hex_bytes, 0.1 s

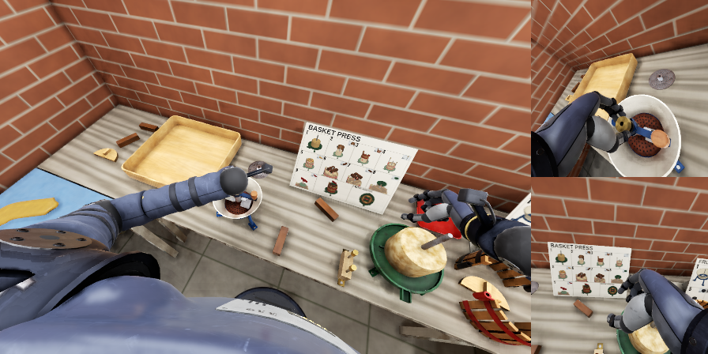R 375 468 231, -39 87 31, 63 0 78, 27, tips 15 18 125, 15 76 125, 6 44 74, -10 40 66, -21 39 60. L -109 609 380, 0 100 0, 41 0 -91, 22, tips 17 -29 124, 25 -68 125, 7 -66 125, -10 -43 56, -22 -41 51. Base. Head 17 55. Camera 1568, 0 82 57, 100 0 0

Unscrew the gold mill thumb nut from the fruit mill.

800800800800800800B78800800800800800800800800800800800800800800800800800800800800800E947E690086681977383380D78D833800800800800800800800800800800800
